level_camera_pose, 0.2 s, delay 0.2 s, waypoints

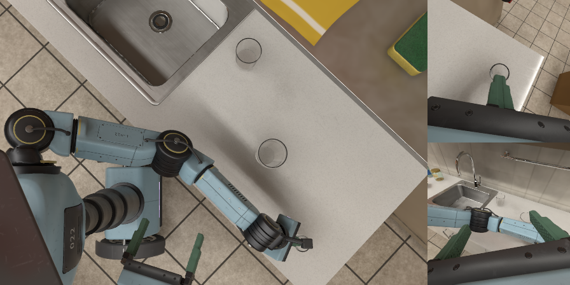R -85 698 -122, 30 42 86, 95 -25 -21, 110. L 239 1002 -200, 58 77 -26, -41 0 -91, 0. Camera 1112, 0 100 8, 100 0 0
R479674219530542586595475479110 L560751200558577474459500409000

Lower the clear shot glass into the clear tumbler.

R479675220 L562751198559576474459500409000
